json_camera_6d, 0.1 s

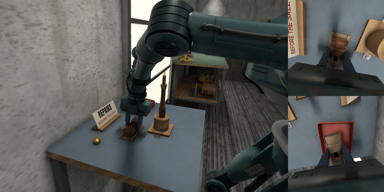R -26 -9 902, -1 93 36, -94 -13 33, 37. L -45 122 700, -14 91 39, 93 26 -27, 37. Base. Camera 390, 2 -94 -35
{"right": {"position": [-0.026, -0.009, 0.902], "rotation": [-0.353, 0.332, -0.875, -0.936, -0.133, 0.327], "gripper": 0.037}, "left": {"position": [-0.045, 0.122, 0.700], "rotation": [0.347, -0.321, 0.881, 0.928, 0.256, -0.272], "gripper": 0.037}, "base": [0.000, 0.000, 0.000]}

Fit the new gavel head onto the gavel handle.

{"right": {"position": [-0.026, -0.009, 0.902], "rotation": [-0.353, 0.332, -0.875, -0.936, -0.133, 0.327], "gripper": 0.000}, "left": {"position": [-0.045, 0.119, 0.698], "rotation": [0.347, -0.321, 0.881, 0.927, 0.257, -0.272], "gripper": 0.027}, "base": [0.000, 0.000, 0.000]}
